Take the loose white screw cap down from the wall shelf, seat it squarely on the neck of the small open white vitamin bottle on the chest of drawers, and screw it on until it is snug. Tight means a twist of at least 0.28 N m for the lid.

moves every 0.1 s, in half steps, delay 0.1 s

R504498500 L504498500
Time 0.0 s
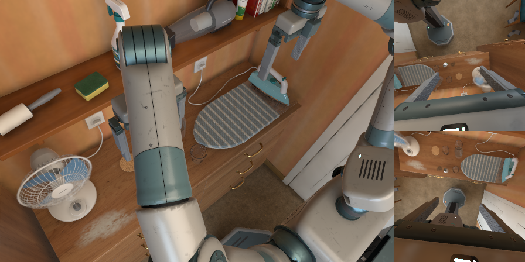C557 R570634393500600500577500563128e648602386 L488641333500600500423500437128e509615262

R504494500 L504494500
R504484500e496486502 L504484500e498486505
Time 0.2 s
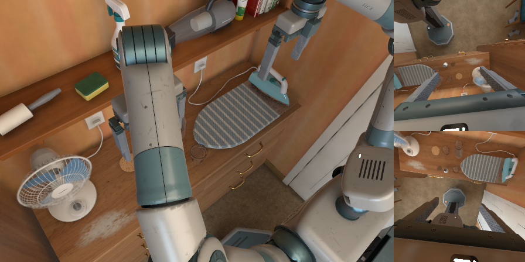C557 R570634393500600500577500563128e648602386 L488641333500600500423500437128e509614262

R504470500e497470504 L504468500e497470504
R504452500e497454504 L504450500e497454504
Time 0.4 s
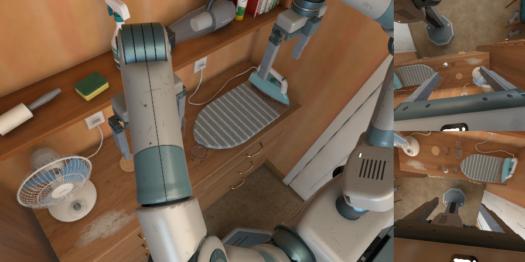C557 R570631393500600500577500563128e648600386 L488638334500600500423500437128e509612262

R506438499e494448501 L505438497e501446506
R506434499e491448500 L505432497e503442510
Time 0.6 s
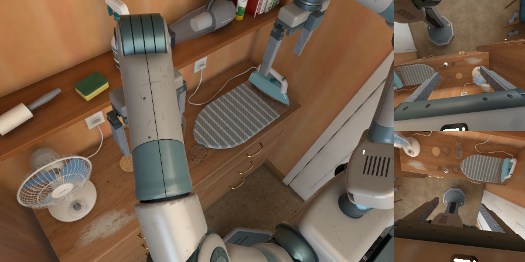C557 R570627393500600500577500563128e648595386 L488634333500600500423500437128e509608262

R504438500e491448500 L504436500e502444508
R504442500e494448501 L504440500e500446509
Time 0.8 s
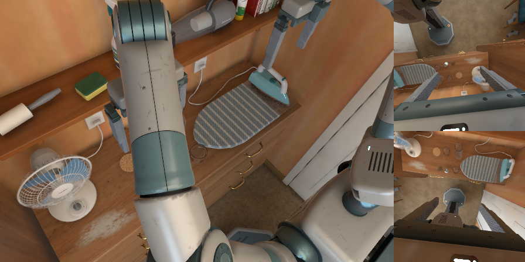C557 R570621393500600500577500563128e647591386 L488628333500600500423500437128e510603262

R504444500e495448503 L503444501e498448505
R504446500e496448502 L504446500e497448504
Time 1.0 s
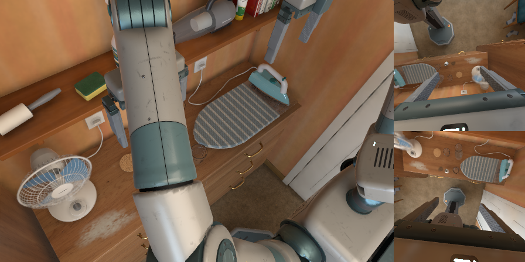C557 R570616393500600500577500563128e647586386 L488623333500600500423500437128e510598263

R504446500e496448502 L504446500e497448504
R504448500e496448502 L504448500e497448504
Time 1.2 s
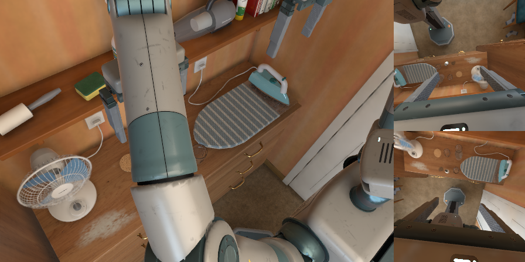C557 R570612393500600500577500563128e647582386 L488619333500600500423500437128e509594263

R506446499e496448502 L504446500e498448505
R504448500e497450504 L504448500e497448504
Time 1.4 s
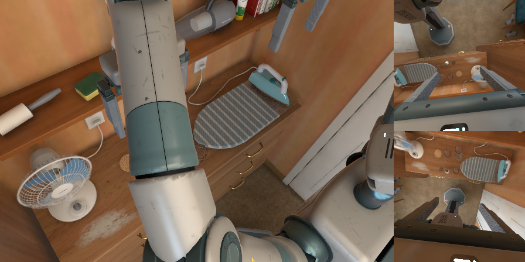C557 R570606393500600500577500563128e647577386 L488613333500600500423500437128e509589263

R504456500e500448504 L504454500e496450500
R504470500e503460505 L504468500e495462498
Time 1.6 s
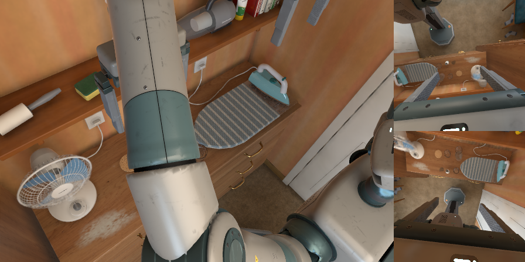C557 R570603393500600500577500563128e647572386 L488610333500600500423500437128e509585262

hold
hold
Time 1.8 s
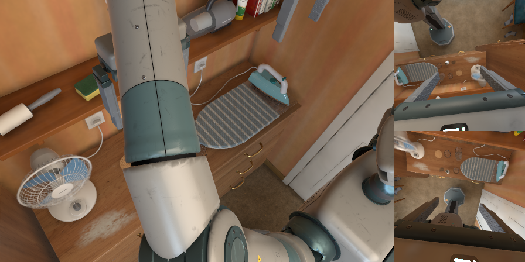C557 R570602393500600500577500563128e648570386 L488609333500600500423500437128e509582262

hold
hold
R483516511502498504460
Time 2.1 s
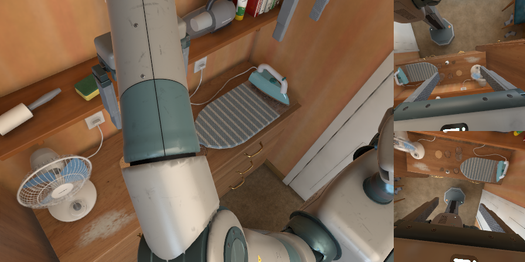C557 R570602393500600500577500563128e648569386 L488608333500600500423500437128e509582262

R461536524503496505460
R433562539506492506460e455518527
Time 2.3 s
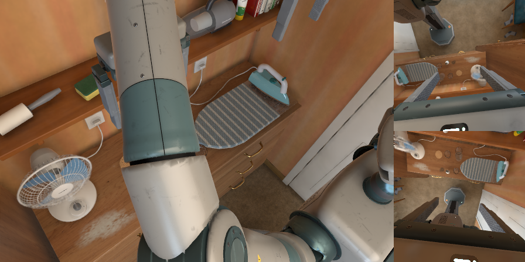C557 R569603394499600501577500564105e647570388 L488608333500600500423500437128e509582262

R411576549507490508483e444524531
R398586556509490509500e437530535
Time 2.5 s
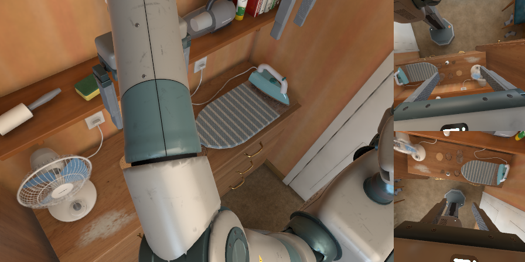C557 R563608397498600502576501565073e642572390 L488608333500600500423500437128e509582262

R395590558510490510500e433542553
R397592557509490511500
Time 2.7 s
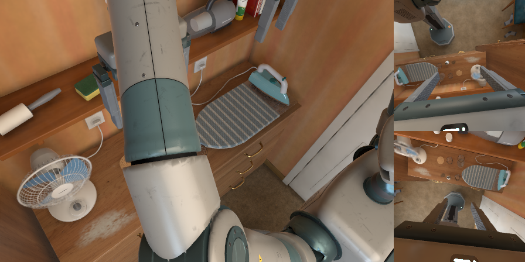C557 R551618404495600505573500568073e637575394 L488608334500600500423500437128e509582262

R397592557509488513500
R397590557509488513500
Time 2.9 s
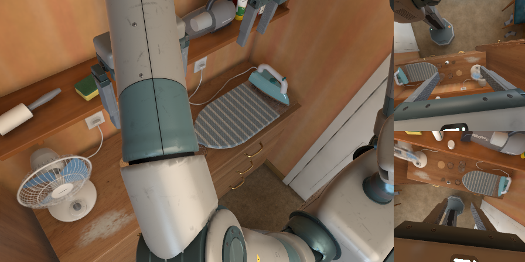C557 R542626409492599507571501571073e631579399 L488608333500600500423500437128e509582262

R397590557509488513500e423552531
R394590556509488511500e420556526
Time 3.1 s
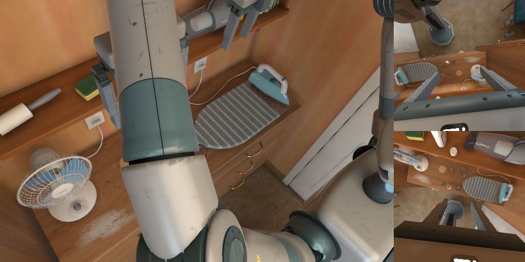C557 R535632413489599509569501573073e625583402 L488608334500600500423500437128e509582261

R392592557509490511500e419560522
R392592557511490512500
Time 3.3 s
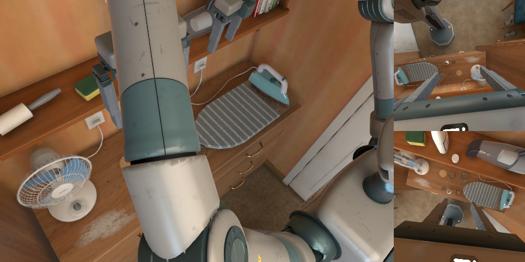C557 R523642419485598511566502575073e618588404 L488608333500600500423500437128e509582261

R393592559511490512500
R396590560511488512500
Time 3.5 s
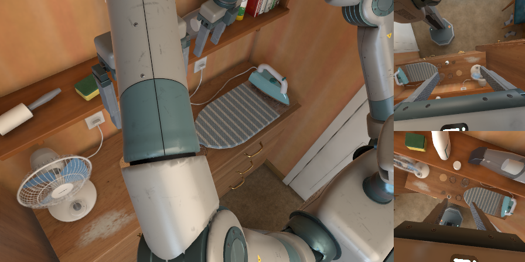C557 R516648423483598513564501577073e611594406 L488608333500600500423500437128e509582261

R395590558509488513500
R398588556509488513500
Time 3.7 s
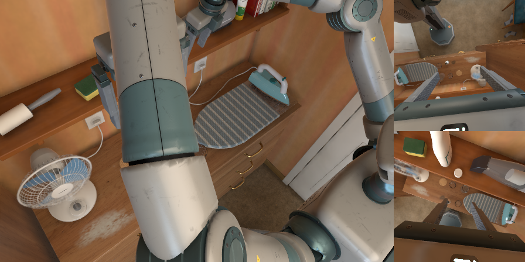C557 R507656428480597515561501579073e604601407 L488608333500600500423500437128e509582261

R404582553509490511500
R419568544508492510500
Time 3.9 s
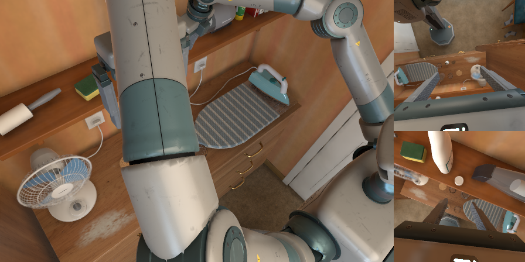C557 R496666434475596517558501582073e597608408 L488608334500600500423500437128e509582261

R439552534507494508500
R465528519
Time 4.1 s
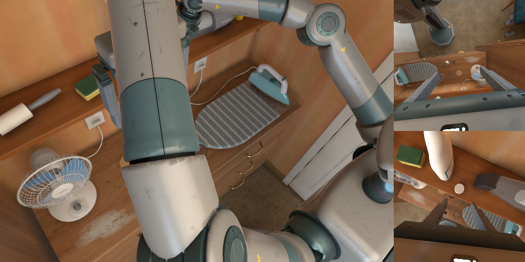C557 R491670437474595517556501583073e592615408 L488608334500600500423500437128e509582261

hold
R501500502502500504500
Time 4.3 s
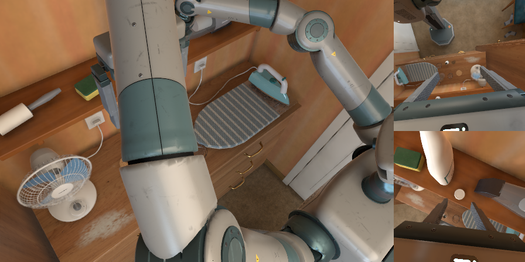C557 R487673439473594518556500583073e590617408 L487608333500600500423500437128e509582261

hold
hold
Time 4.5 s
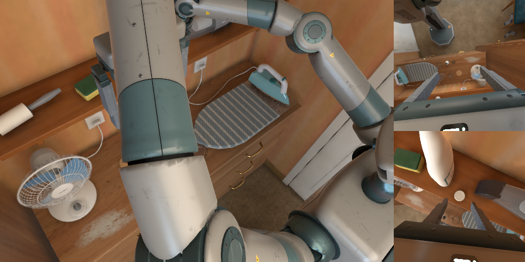C557 R487673439472594519556500583073e590616408 L488608333500600500423500437128e509582261

hold
R494514506
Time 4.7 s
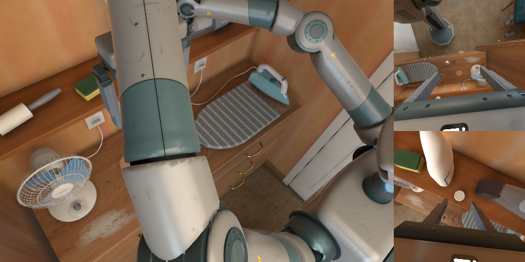C557 R487673439471594519556500583073e590616408 L488608333500600500423500437128e509582261

R485530510
R477548517
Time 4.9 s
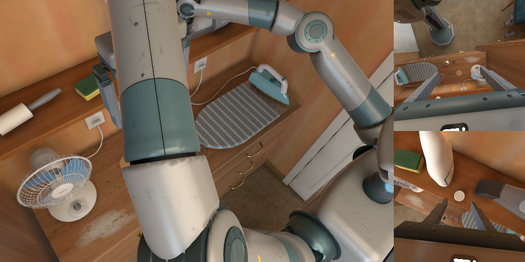C557 R486675440472594519556500583073e589619408 L488608333500600500423500437128e509582261

R476554518
R479552516e465562499
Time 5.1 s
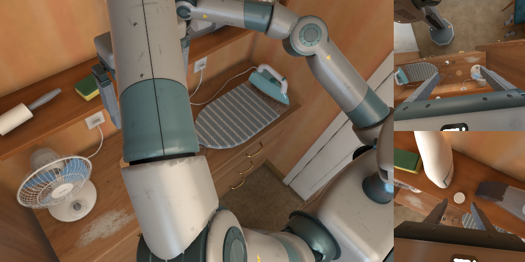C557 R484678441472594518556500583073e586623408 L488608333500600500423500437128e509582261

R488542511503500501500e474552503
R492532507e479546503
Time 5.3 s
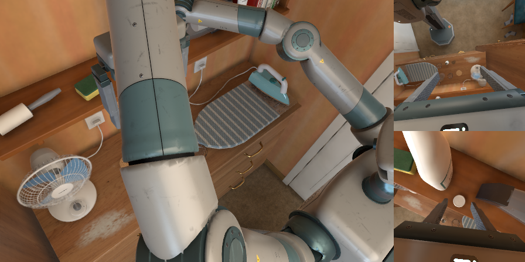C557 R482683442472594518556500583073e584627408 L488608333500600500423500437128e509582261

R497526504e482536501
R501516502e485526497
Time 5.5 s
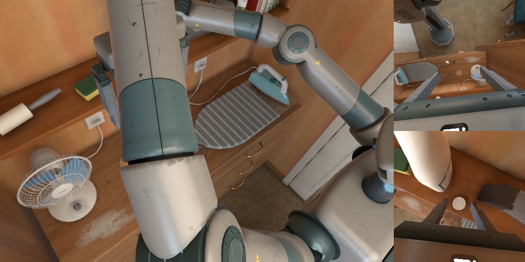C557 R481686443472594519556500583073e583630409 L488608333500600500423500437128e509582261

Re488516495
R504500500
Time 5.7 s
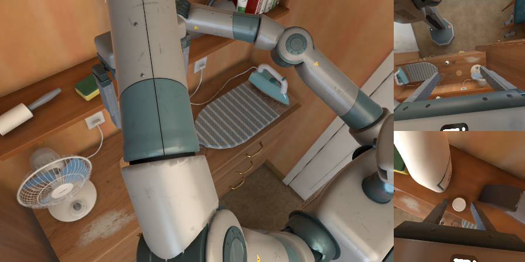C557 R480687443472594519556500583073e583630409 L488608333500600500423500437128e509582261

hold
hold
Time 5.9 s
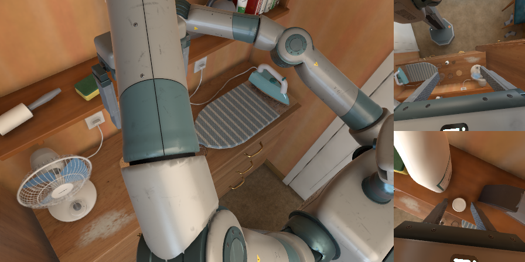C557 R480688443472594520556500583073e583630409 L488608333500600500423500437128e509582261

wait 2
R509498500
R511496499
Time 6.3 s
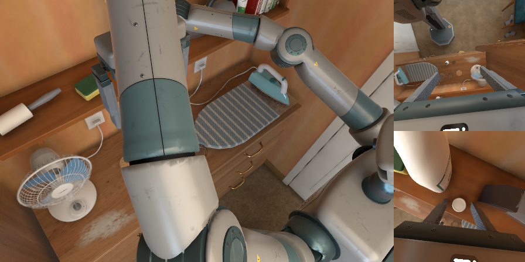C557 R480688443472594519556500583073e583630409 L488608333500600500423500437128e509582261

R511496499
hold
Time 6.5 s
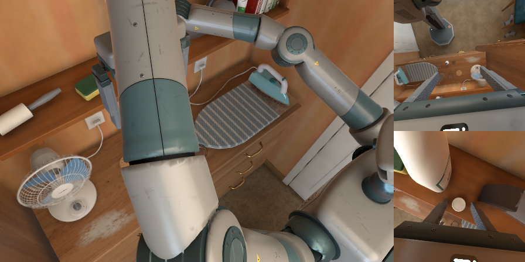C557 R481687443472594520556500583073e584630410 L488608333500600500423500437128e509582261

hold
hold
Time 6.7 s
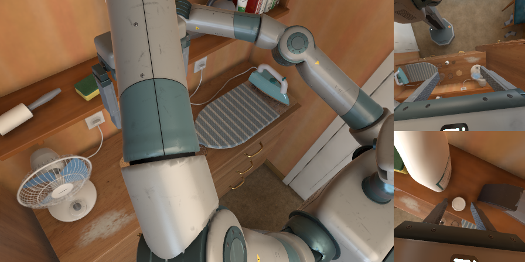C557 R481687443472594520556500583073e584630410 L488608333500600500423500437128e509582261

R506498499500500500460
R506498499500500500460
R506498499500500500460
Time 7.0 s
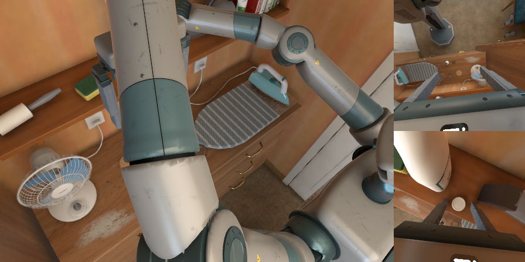C557 R481687443472594520556500583052e584630410 L488608333500600500423500437128e509582261

R506498499500500500490
R506498499500500500490
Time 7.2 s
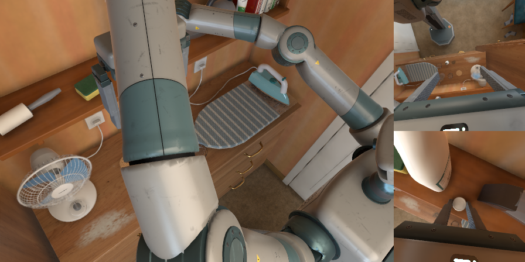C557 R481687443472594519556499583043e584630410 L488608333500600500423500437128e509582261

R505498497500500500490
hold
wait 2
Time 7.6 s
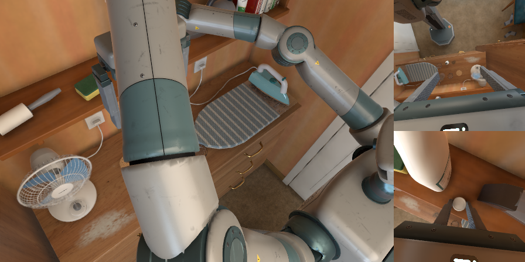C557 R481687443472594519556499583043e583630410 L488608333500600500423500437128e509582261

hold
hold
R509480495498500501500 L506530499503490494462
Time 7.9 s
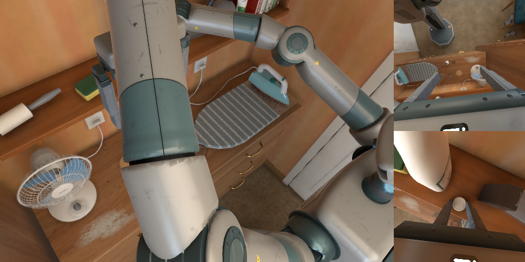C557 R481687443472594519556499583043e583630410 L488608333500600500423500437128e509582261

R514464488 L506564499507478487500
R531458469 L504598498510468481500
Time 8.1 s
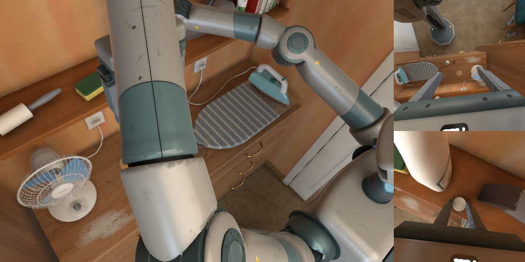C557 R482685443471594519556500583043e584628410 L488613334503600501426503433090e507584259

R550466445 L503614496512462477500
R570476425 L501626497513458474500
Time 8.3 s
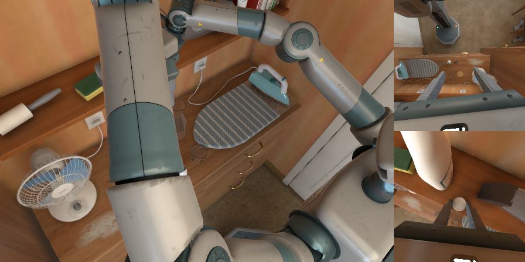C557 R484682439472594519556500583043e589623411 L487623333509599505434510425090e503588253

R588484408e584414524 L504634500514456472500
R600496399498498501500e585416517 L505640502516454471500
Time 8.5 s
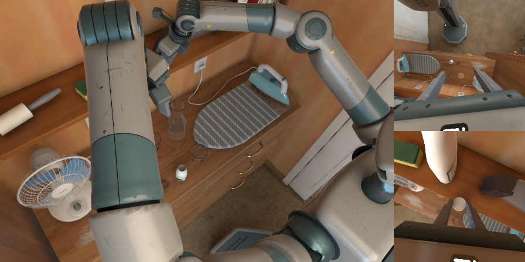C557 R490681431471594520556500583043e596615414 L487634333516598511446518418090e499594247

R605512392498494501500e580424508 L504648503517450468500
R598540391500488500500e565444505 L501652502518448467500
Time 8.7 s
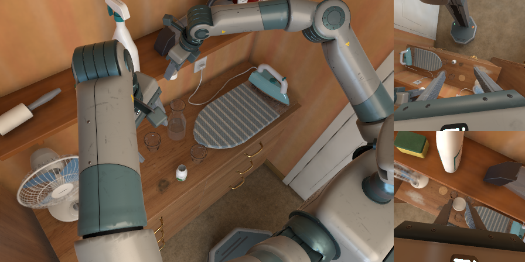C557 R499681422470593520555500584043e604607414 L487647333523596518460526412090e494601241

R578576405503480501500 L496656502518448467500
R555610422506472503500 L497656504518448467500
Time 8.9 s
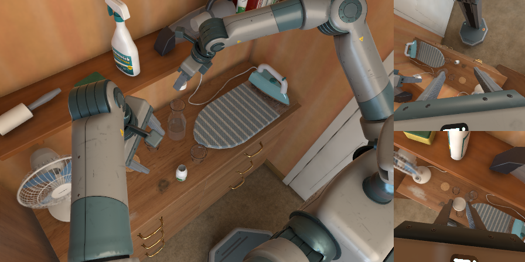C557 R506686413468593519551499586043e609603414 L487660333529592527477534409090e489611234

R533636443509464504500 L497658506517448468500
R521648454510460506500e473538513 L500656509517448468500
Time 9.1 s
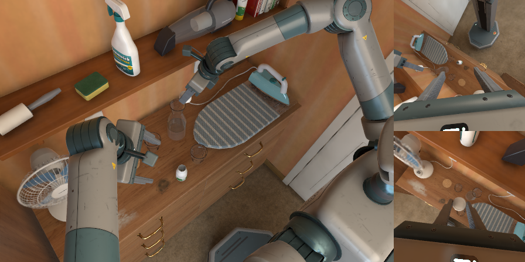C557 R509697408466592519542497591043e609604416 L486674334533587536495540408090e486622227

R514654463512458505500e458546507 L504656511517448468500
R514648463512460505500e454560512 L508650514517448468500
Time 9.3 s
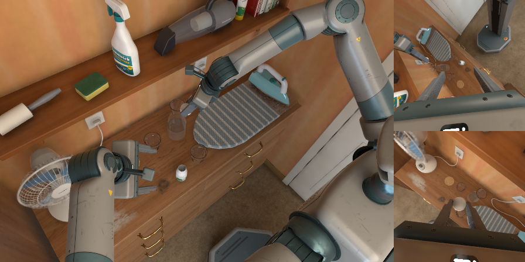C557 R510714404461591517528493596043e606607417 L486691335535581547518544412090e483635221

R514638463512462505500e456582529 L509640513516452471500
R511628466512464505500 L512630514515454473500
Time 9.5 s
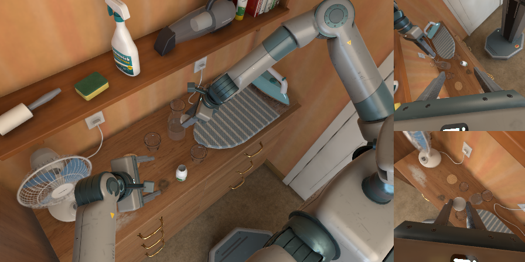C557 R510723402459590517520491598043e603613418 L486701336535577554531545416090e482649216

R510622469510466506500e459598534 L515622519513458474500e507702464
R510618472511468503500e465612540 L519618522513458474500e522704474
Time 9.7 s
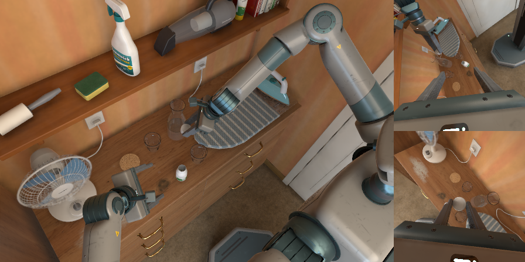C557 R511734399456589515509488599043e599621421 L487712337533571562545545423090e482667213

R509620470511468503500 L520620523513458474500e538682477
R509632470514466504500 L523632526512456473500
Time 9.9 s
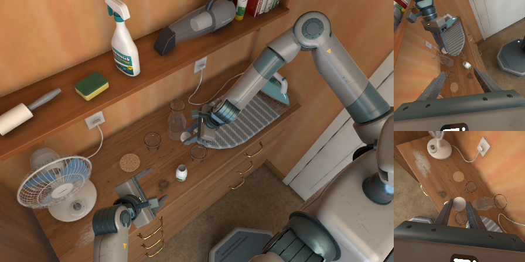C557 R511744397455588514500485599043e597631425 L488722340531566568557544431090e485684211

R510640465516462505500e470646528 L528640530514452472500
R509644463516462505500e482672533 L535644535514450472500
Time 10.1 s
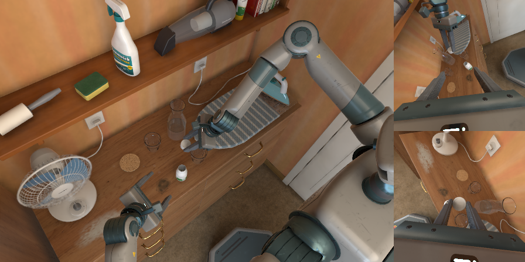C557 R512756394452587512489480597043e594642427 L490734342527561575570541441090e489696209

R508636466515464503500e494674531 L538644540516450471500e571642495
R509612475511472503500e504648523 L546640546516452471500e590668510
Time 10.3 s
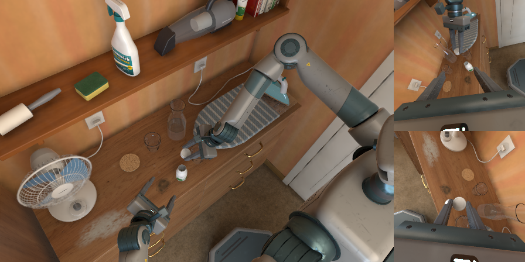C557 R512769391450586511479476595043e593657430 L493747346520556581581536455090e495707208

R508580482508478502500e507614512 L550638550516452471500
R508544489 L555634554514454472500
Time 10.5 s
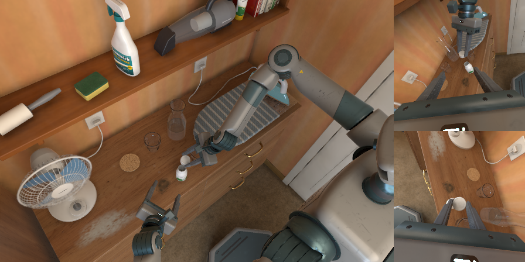C557 R512777389449586510472473592043e594668432 L497759350513550585590530468090e504723208

L556632556512454473500
L556632556512454473500
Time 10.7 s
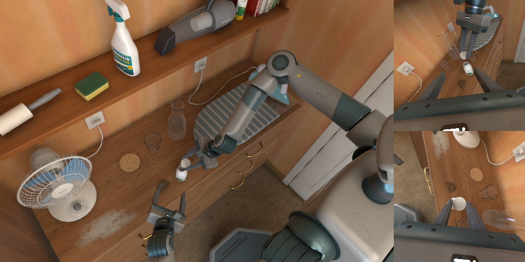C557 R513779388449585509470472591043e594671432 L502771354506546589596523482090e518739212

R502498499501500502500 L556634556512454473500
L557634553513456474500
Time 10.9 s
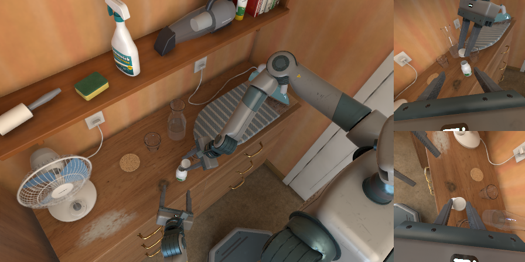C557 R513779388449585509470472591043e595672432 L506782359497542591599515496090e535753217

L555626550512458475500
L547606540509464479500
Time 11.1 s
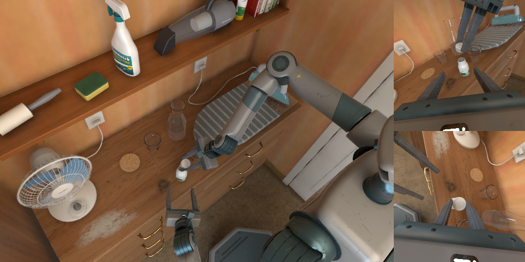C557 R513779388448585510470472591043e594672432 L511794364489539591599508509090e551762224

R503498501 L535578531506474485500
L520544516502484492500
